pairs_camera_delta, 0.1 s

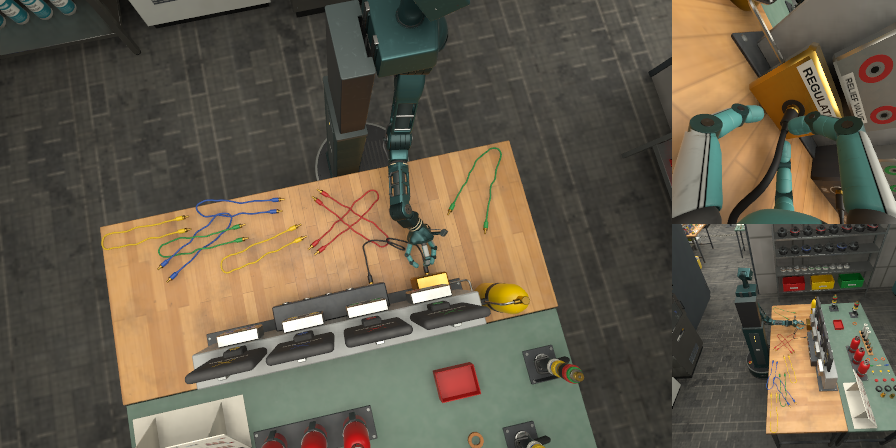R 338 154 1427, 21 96 20, -81 29 -51, 38, tips 0 -36 151, 12 7 140, -27 16 150. Base. Camera 1482, 0 -14 -99

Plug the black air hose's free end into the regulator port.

position x=+2 y=+8 z=-1 rotation rx=-0.2 ry=+0.0 rz=+0.1 grip=+54 thumb thumb_x=+0 thumb_y=-11 thumb_z=+2 index index_x=+45 index_y=+26 index_z=+12 middle middle_x=-15 middle_y=+9 middle_z=+3 | base forward=+0 left=+0 turn_left=+0.0
